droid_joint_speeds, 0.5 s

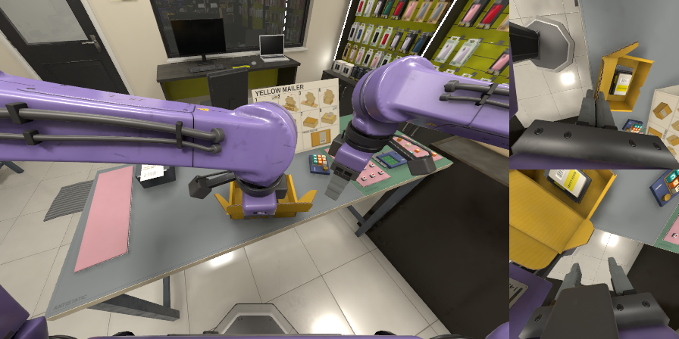R joints 155 51 55 118 -12 -112 44, 376 -195 224, 0 0 -100, 74 -67 0, 52. L joints 152 19 73 116 -18 -89 21, 323 -5 212, 18 1 -98, 98 4 18, 7. Torso joints 673. Base. Head 0 46. Camera 130 -1 531, 70 0 -72, 0 -100 0

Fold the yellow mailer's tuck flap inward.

[0.00, 0.00, 0.00, 0.00, 0.00, 0.00, 0.00, 0.45, -0.33, -0.06, -0.07, -0.39, 0.53, -0.37, -0.18, 0.99, 0.000, 0.000, 0.000, 0.000, 0.00, 0.00]
